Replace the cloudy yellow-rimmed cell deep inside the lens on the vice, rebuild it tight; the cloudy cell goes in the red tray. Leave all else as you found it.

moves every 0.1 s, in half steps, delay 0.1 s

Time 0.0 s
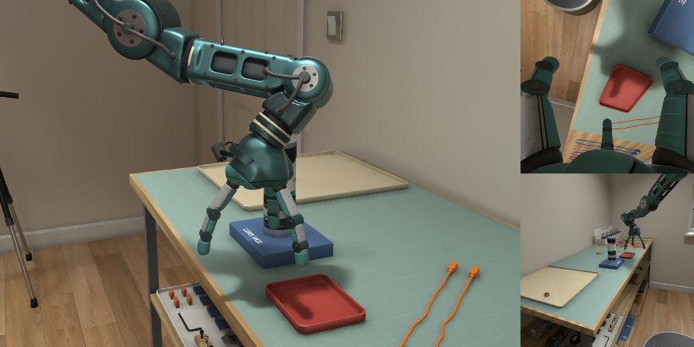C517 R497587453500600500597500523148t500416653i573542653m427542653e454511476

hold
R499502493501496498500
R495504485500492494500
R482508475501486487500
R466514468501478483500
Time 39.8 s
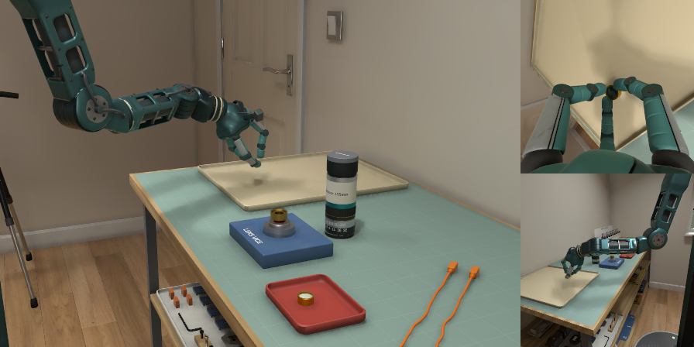C517 R497594599551583521422555471018t500489647i517510652m482511652e412551532

R512480390498528501500
R512480390498528501500
R514480392497528500500
R514480392497528500500
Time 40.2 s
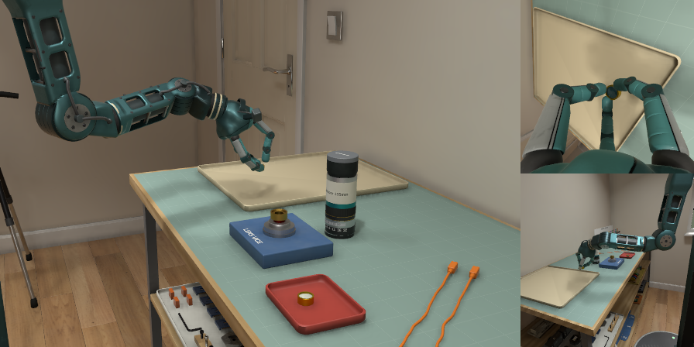C517 R499590575553584510417554487018t500489647i517510652m482511652e406553523

R514482392497528500500
R514482392496528498500
R514480392498528497500
R512480390496528495500
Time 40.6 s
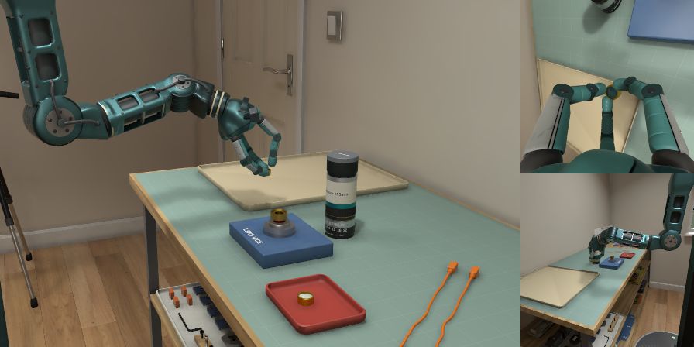C517 R502586551554584497416554503018t500489647i517510652m482511652e402554517

R514480392498528494500
R512486393498528494500
R512492396498526494500
R512502403498524494500
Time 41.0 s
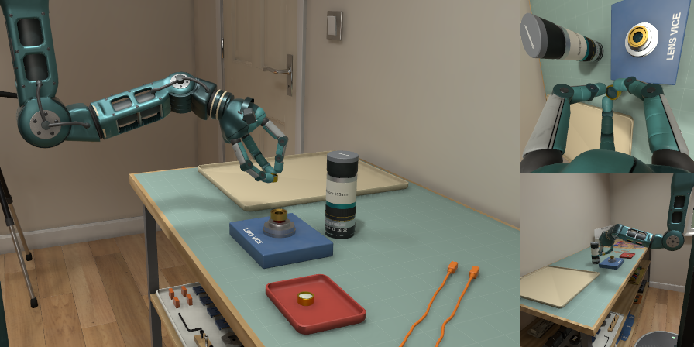C517 R505582527555582486420557520018t500489647i517510652m482511652e398554515

R510510410498524494500
R508512428498518494500
R506508445498514494500
R503504470
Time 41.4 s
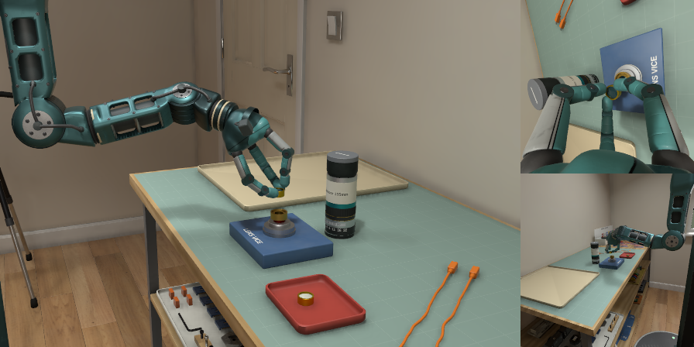C517 R507584509556580477427561531018t500489647i517510652m482511652e397554514

hold
hold
hold
hold
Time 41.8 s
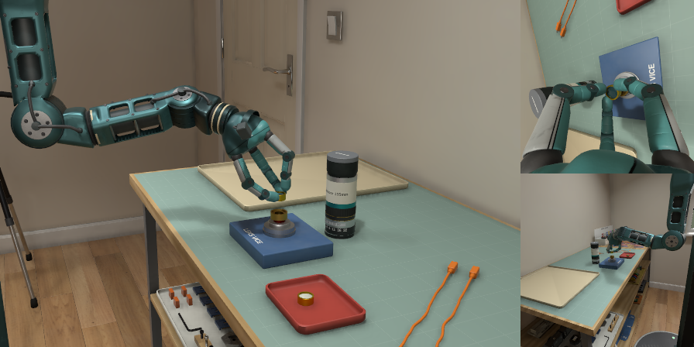C517 R507584507556579475428562532018t500489647i517510652m482511652e397554514

hold
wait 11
R500512500
R500524500
R498526501
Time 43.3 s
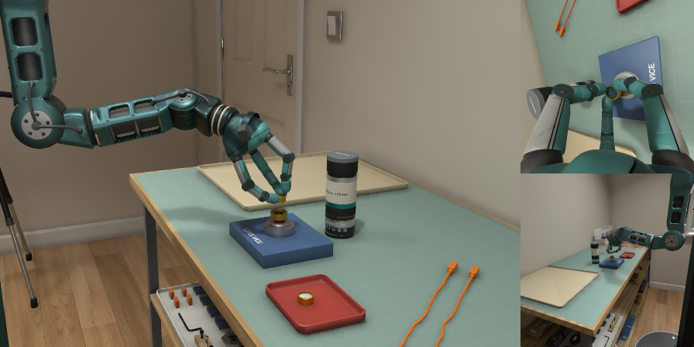C517 R507586507556579475428561532018t500489647i517510652m482511652e397554514

R497520500
R500514500
R500510500
hold
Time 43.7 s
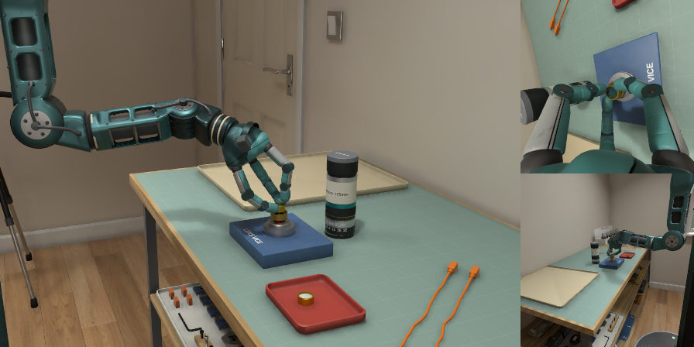C517 R507590507556579475428562532018t500489647i517510652m482511652e397554514

R500502500
hold
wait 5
R500498500t500497501i487493493m513492493
Rt500488504i498499498m502499498
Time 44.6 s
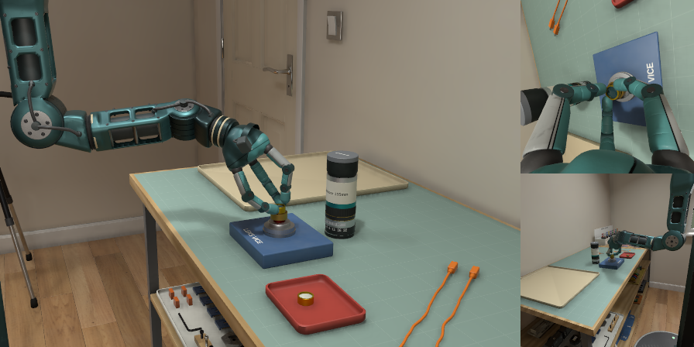C517 R507591507556579475428562532018t500489647i517510652m482511652e397554514

R500498500t500479505i510506500m491505500
Rt500479504i513508501m488507501
Ri513508501m488507501
R500498500i507504501m493504501
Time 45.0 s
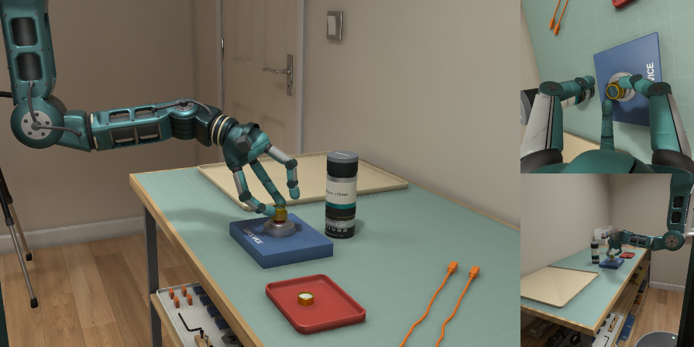C517 R507590507556579475428561532047t500467652i527516652m473516652e397554514

R500494500i502501500m498501500
R500490500
R500482500
R500474500
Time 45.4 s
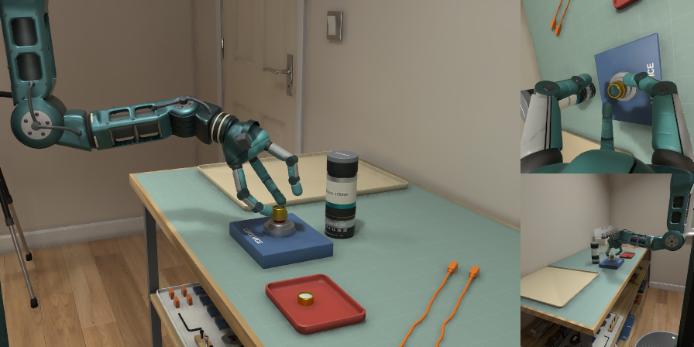C517 R507589507556579475428561532056t500464652i531518652m469518652e397554514

R500470500
R500472500
R500484500
hold
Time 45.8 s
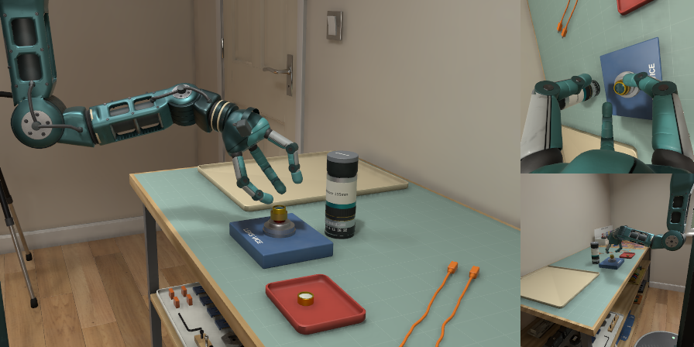C517 R507583507556579475428562532055t500464652i531518652m469518652e397554514

hold
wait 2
R512482506500500507500t500494500i505503500m495503500
R526462511504498515500t500490500i509505500m491505500
R544448519507494525500
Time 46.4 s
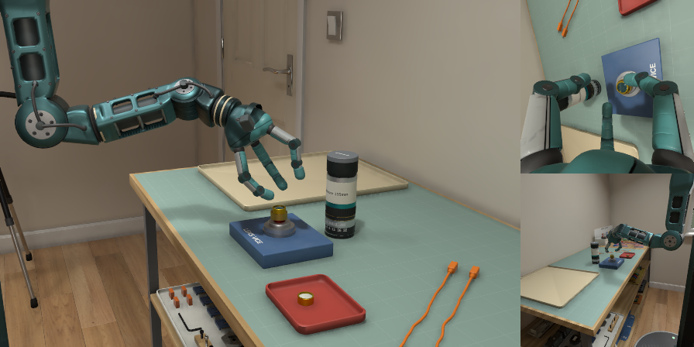C517 R509580508554581476426559532062t500461652i534519652m467519652e399554515

R555444523510490533500
R561450527509488536500
R562460529509488536500
R562470529511490534500
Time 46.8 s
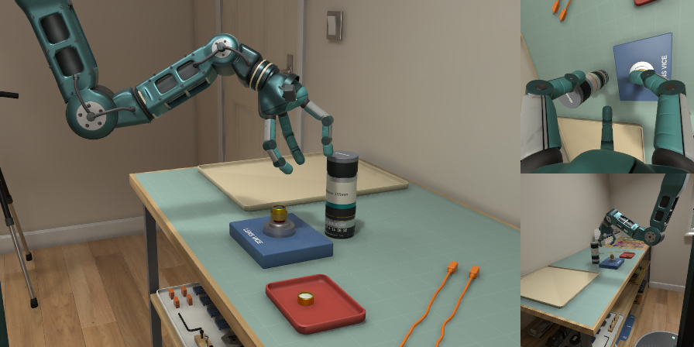C517 R520570513535592484412538529075t500454652i540523652m461523652e421551518

R561476527514490535500
R559480525514488535500
R558482524511490532500
R546486521511492524500
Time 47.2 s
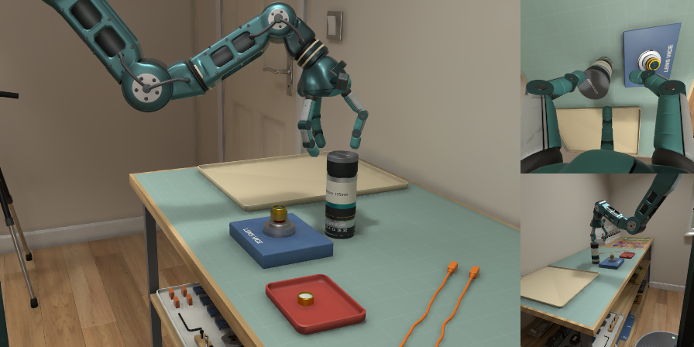C517 R532565519510599495404511524075t500454652i540523652m460523652e446538520

R531490514508494517500
R513494508
hold
R497500500502500499500
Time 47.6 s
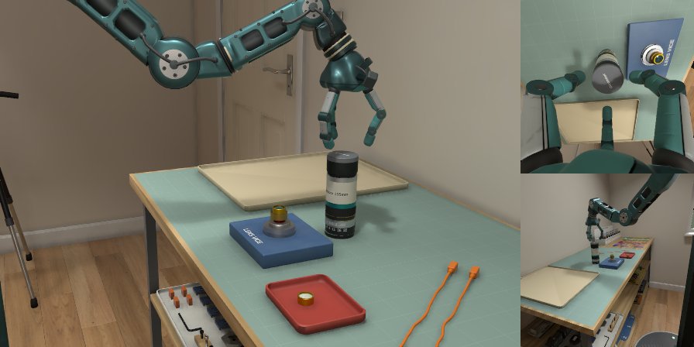C517 R537564522499600499402500521075t500454652i540523652m460523652e459528520

hold
hold
hold
hold
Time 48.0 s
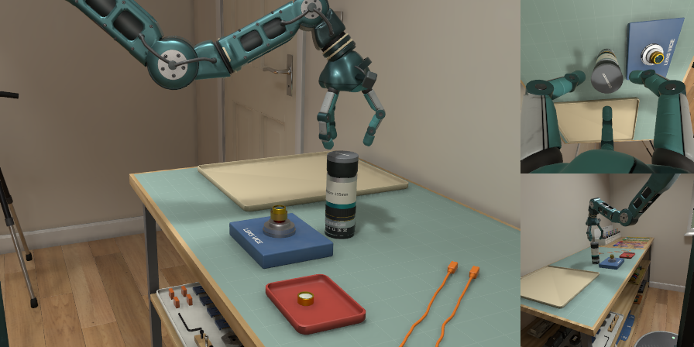C517 R537564522500600500402500521075t500454652i540523652m460523652e458528520

R500516500
R499536498
R499558498
R500570500
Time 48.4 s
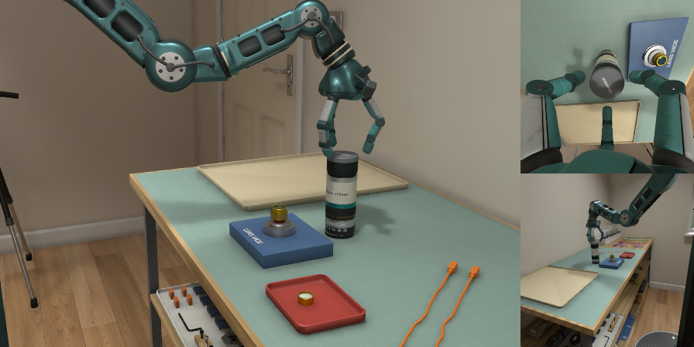C517 R537569522500600500402500521075t500454652i540523652m460523652e457529520

R500576500
R500574500
R500558500
R500540500
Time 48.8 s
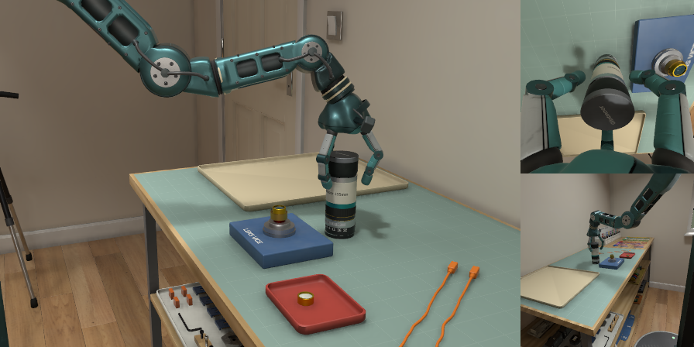C517 R537585521499600500402499521075t500454652i540523652m460523652e455531519

R500522500
hold
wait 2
Rt500505500i495497500m505497500
Rt500511500i491495500m509495500
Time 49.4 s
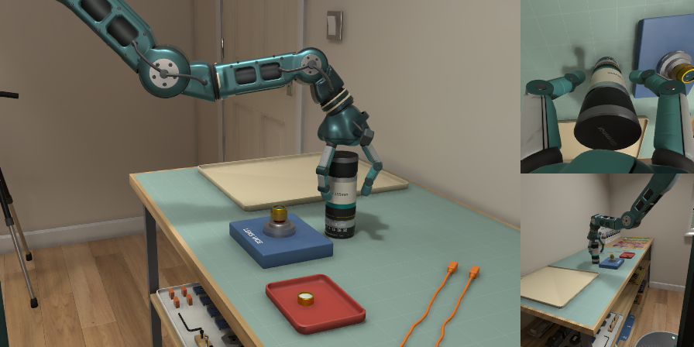C517 R537589521500600500402500521075t500454652i540523652m460523652e454532519

Rt500512500i490494500m510494500
Rt500512500i490494500m510494500
Rt500502499i497498499m503498499
R498498501t500514495i482490493m517490493
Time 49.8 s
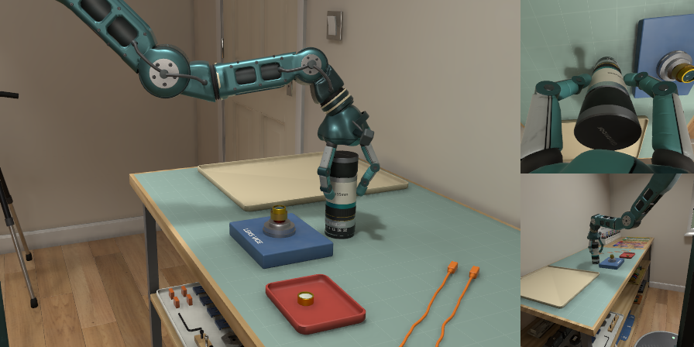C517 R537588521500600500402500521055t500465653i531518653m469518653e454532519

R498488501t500526488i469482483m531482483
R500470500t500532485i463478477m536479478
R503440500t500530486i464479478
R499420498
